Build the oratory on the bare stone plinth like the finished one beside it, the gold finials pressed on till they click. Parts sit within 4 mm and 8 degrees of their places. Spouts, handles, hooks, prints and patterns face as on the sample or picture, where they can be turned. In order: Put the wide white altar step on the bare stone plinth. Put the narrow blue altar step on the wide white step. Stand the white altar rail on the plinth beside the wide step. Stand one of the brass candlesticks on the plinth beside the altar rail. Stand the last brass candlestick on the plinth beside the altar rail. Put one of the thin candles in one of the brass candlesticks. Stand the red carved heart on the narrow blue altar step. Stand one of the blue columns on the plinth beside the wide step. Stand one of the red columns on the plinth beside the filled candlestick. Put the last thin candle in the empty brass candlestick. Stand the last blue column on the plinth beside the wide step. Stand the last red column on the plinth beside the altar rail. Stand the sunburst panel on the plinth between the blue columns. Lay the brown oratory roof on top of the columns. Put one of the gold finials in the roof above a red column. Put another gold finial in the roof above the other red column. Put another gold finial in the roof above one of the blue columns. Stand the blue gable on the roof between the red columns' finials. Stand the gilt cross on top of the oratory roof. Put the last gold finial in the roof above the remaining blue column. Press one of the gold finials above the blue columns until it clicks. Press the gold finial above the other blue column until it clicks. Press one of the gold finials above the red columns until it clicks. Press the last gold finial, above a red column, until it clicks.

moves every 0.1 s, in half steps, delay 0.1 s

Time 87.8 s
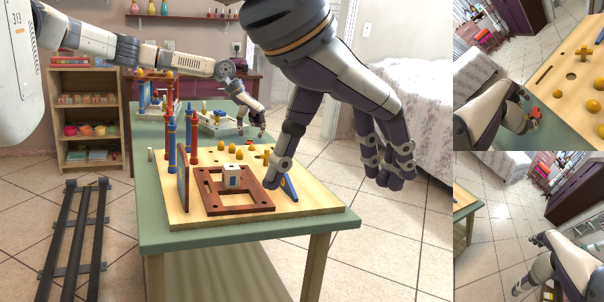C522 R525542328500600500596500527096t515488623i521606624m504606625r487607622l472604602e436487271 L521602529499599488401500512029t515483625i515423625m506456575r490460566l478461560e419541528

L500528500503500500500
L499532501
L500532500
L500524500
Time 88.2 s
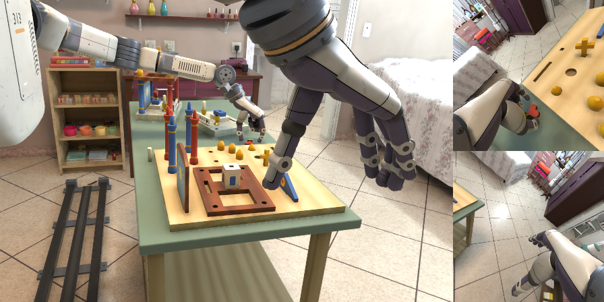C522 R525542328500600500596500527096t515488623i521606624m504606625r487607622l472604602e436487271 L521608529498599489401500512029t515483625i515423625m506456575r490460566l478461560e419543527

L500516500
L500508500
hold
hold
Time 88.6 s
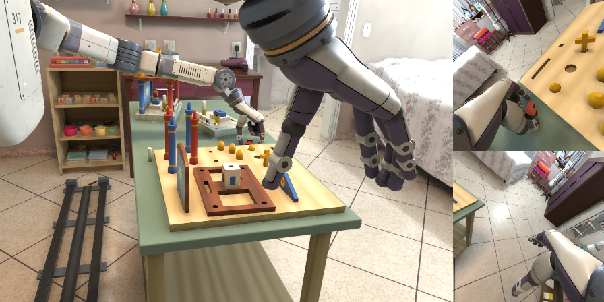C522 R525542328500600500596500527096t515488623i521606624m504606625r487607622l472604602e436487271 L521610529499599489401500512029t515484624i515423625m506456575r490460566l478461560e420544526

hold
Lt500495500i500505500
hold
Li500505500
Lt500495500i500505500
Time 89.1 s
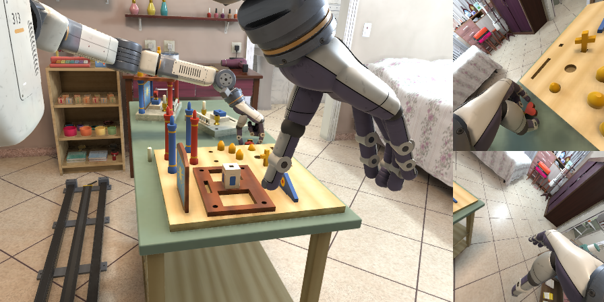C522 R525542328500600500596500527096t515488623i521606624m504606625r487607622l472604602e436487271 L521610529498599489401500512025t515482625i515427625m506457575r490460566l478461560e420544526

Lt500495500i500505500
Lt500495500i500505500
Lt500494500i500505500
Lt500494500i500505500
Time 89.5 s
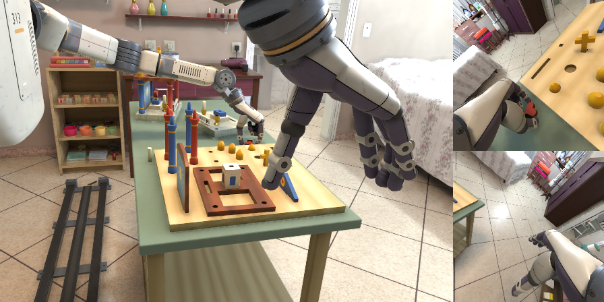C522 R525542328500600500596500527096t515488623i521606624m504606625r487607622l472604602e436487271 L521610529498599489401500512021t515480625i515432625m506457575r490460566l478461560e420544526

Lt500493500i500505500
Lt500496499i500502499
Lt500493499i500504499m500500498r500500498l501499498
Lm500500497r500500497
Lt500492499i500505499l501500497
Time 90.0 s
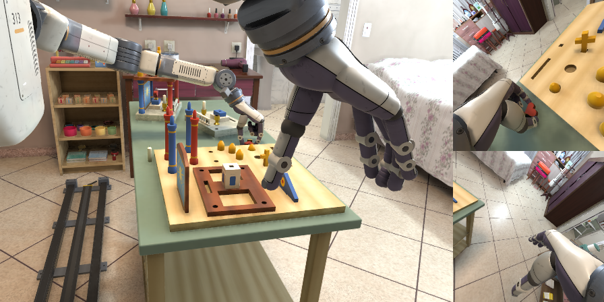C522 R525542328500600500596500527096t515488623i521606624m504606625r487607622l472604602e436487271 L521610529498599489401500512018t515479625i515435625m506456574r490460566l479461559e420544526

Lm500500497r500500497l500500498
hold
Lm500500497r500499498l500499498
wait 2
L499496501500498500500
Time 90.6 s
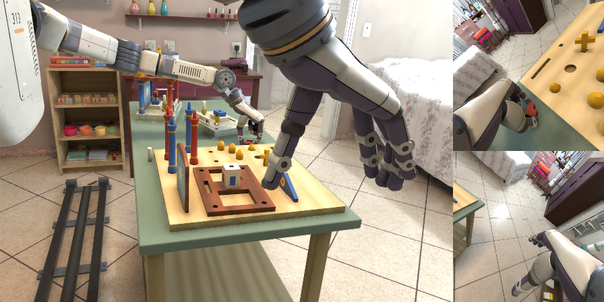C522 R525542328500600500596500527096t515488623i521606624m504606625r487607622l472604602e436487271 L521610529498599489401500512018t515479625i515435625m507456569r490459561l479460555e420544526

L497488503499494499500
L496482504499486499500
L490482504500476500500
L486486505500468500500
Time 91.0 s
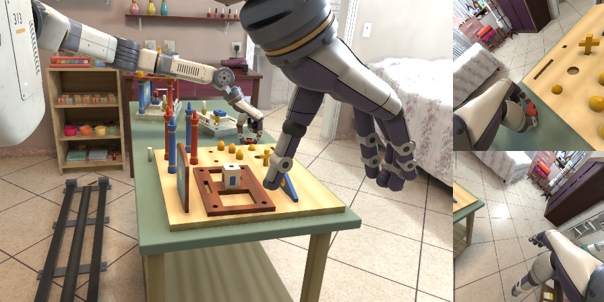C522 R525542328500600500596500527096t515488623i521606624m504606625r487607622l472604602e436487271 L520607530499599489400500503017t515477625i515435625m507456569r490459561l479460555e417542529

L484490507500464500500
L484494507500462500500e477480517
L486496505499460499500e480482514
L483498505499460499500
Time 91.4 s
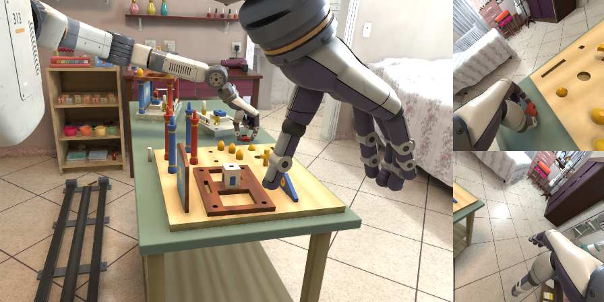C522 R525542328500600500596500527096t515488623i521606624m504606625r487607622l472604602e436487271 L517606531502599489402500481017t515477625i515435625m507456569r490459561l479460555e413540531

L481498507499460501500
L484498507499460501500
L486500508500460500500
L484502507500460500500
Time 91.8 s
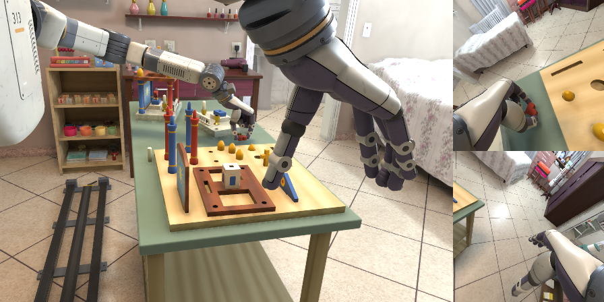C522 R525542328500600500596500527096t515488623i521606624m504606625r487607622l472604602e436486271 L514605533506599490413500451017t515477625i515435625m507456569r490459561l479460555e409539533

L484500507500460500500
L486500505499460499500
L486504505500460500500
L484506504500462500500
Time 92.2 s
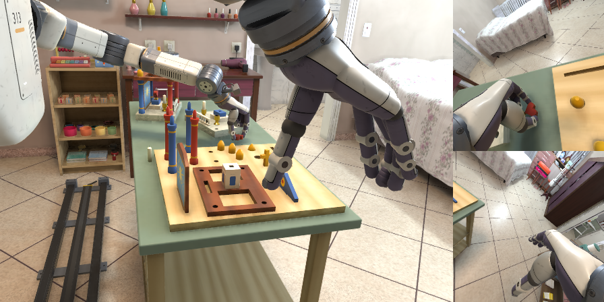C522 R525542328500600500596500527096t515488623i521606624m504606625r487607622l472604602e436486271 L511605534509599491427500432017t515477625i515435625m507456569r490459561l479460555e408540533

L486506505500464500500
L487510504500470500500e507506496
L490514504500476500500e510504496
L494518503500484500500
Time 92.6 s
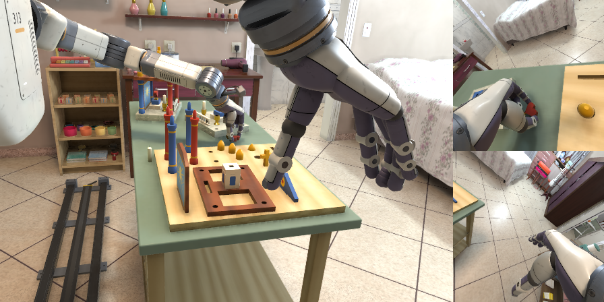C522 R525542328500600500596500527096t515488623i521606624m504606625r487607622l472604602e436486271 L508607535511599494446500416017t515477625i515435625m507456569r490459561l479460555e409542532

L497520503500492500500
hold
L500506500
hold
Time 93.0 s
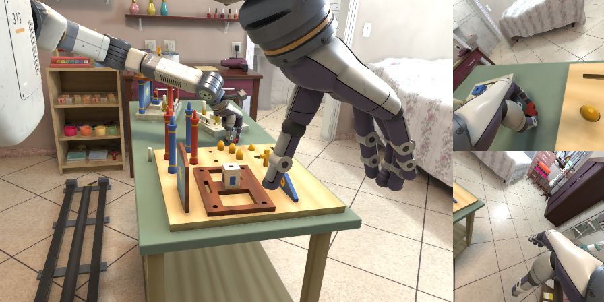C522 R525542328500600500596500527096t515488623i521606624m504606625r487607622l472604602e436486271 L508610535511599494449500414017t515477625i515435625m507456569r490459561l479460555e410543532

hold
Lt500497499i500503499
L500502500t500501500i500501500
Lt500502500i500498500
Lt500505500i500496500
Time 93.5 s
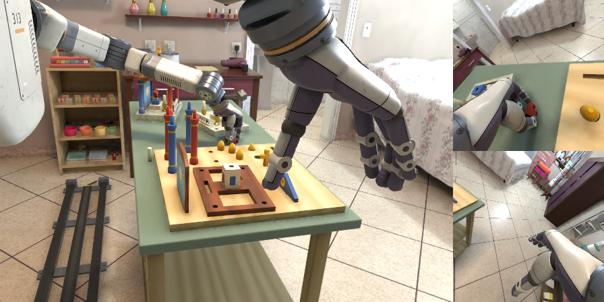C522 R525542328500600500596500527096t515488623i521606624m504606625r487607622l472604602e436487271 L508610535511599494449500414018t515478625i515434626m507456569r490459561l479460555e410543531

Lt500511500i500488500m500500501r500500501l500500501
L500502500500498500500t500512500i500488500m500500502r500500502l500501502
Lt500511500i500492500r500501503l500501503
L500502500500500500500t500507499m500500504r500501503
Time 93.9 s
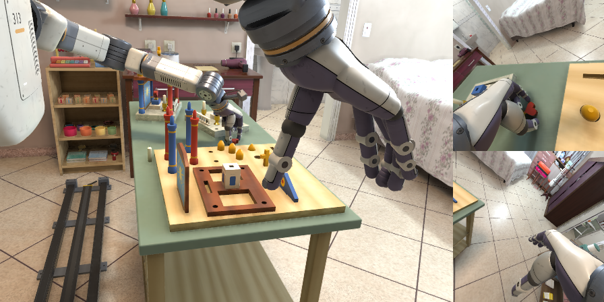C522 R525542328500600500596500527096t515488623i521606624m504606625r487607622l472604602e436487271 L508610535511599494450500413032t515487625i515422626m507456570r490459562l478460556e410543531

Lr500500502l500500502
Lt501501500m500500503r500500502
Lt501495500i501503499
L500500500t501492500i501505499m500500498r500500499l501500499
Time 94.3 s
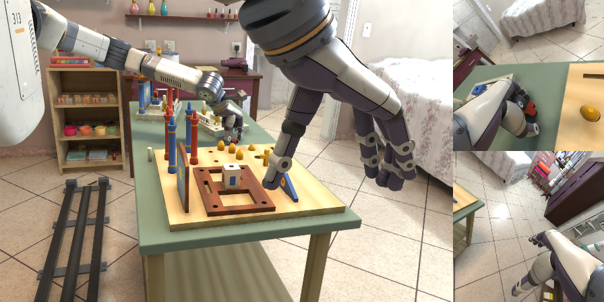C522 R525542328500600500596500527096t515488623i521606624m504606625r487607622l472604602e436487271 L508610535511599494449500414037t515491624i515421625m507456574r490460566l478461559e410543531

L500500500501500504500t500493500m500500497r500500497l501500498
L501500499507500510500t500494500m500500497l501500497
L504498496510500516500t499499501i499496501m500500502r500500502l500500502
L506498497511500520500r500500502l500500502
